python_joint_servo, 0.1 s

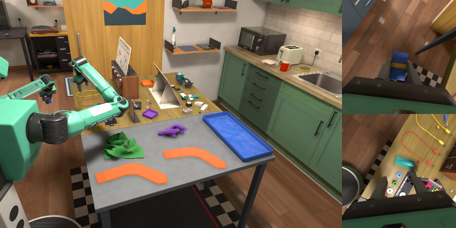R joints 76 34 -54 95 -113 100 -16, 679 -175 240, 36 12 -93, 86 -42 28, 60. L joints 68 9 -57 60 23 -97 -104, 807 152 71, 39 36 -85, 66 -75 -1, 40. Torso joints 601. Base. Camera -820 -698 954, 86 -4 -51, -2 -100 6
right.servo_j([1.334, 0.600, -0.936, 1.657, -1.965, 1.752, -0.279])
right.gripper.move(0.060)
left.servo_j([1.180, 0.156, -0.991, 1.050, 0.407, -1.691, -1.807])
left.gripper.move(0.040)
torso.move(0.601)
base.move(0.000, 0.000, 0.000)

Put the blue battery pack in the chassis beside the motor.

right.servo_j([1.353, 0.576, -0.998, 1.606, -1.984, 1.763, -0.423])
left.servo_j([1.181, 0.157, -0.991, 1.052, 0.406, -1.693, -1.807])
left.gripper.move(0.034)
